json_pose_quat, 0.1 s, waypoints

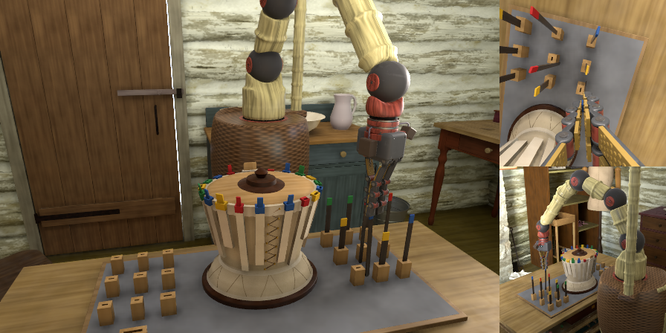R 642 -62 217, 0 0 -100, 100 0 0, 2. Base. Camera 1141 -642 551, -84 44 -32, 47 88 0
{"arm": {"position": [0.642, -0.062, 0.217], "rotation": [0.002, 0.707, 0.707, 0.000], "gripper": 0.002}, "base": [0.000, 0.000, 0.000]}

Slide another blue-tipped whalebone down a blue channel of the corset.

{"arm": {"position": [0.642, -0.062, 0.276], "rotation": [-0.004, 0.707, 0.707, -0.002], "gripper": 0.000}, "base": [0.000, 0.000, -0.001]}
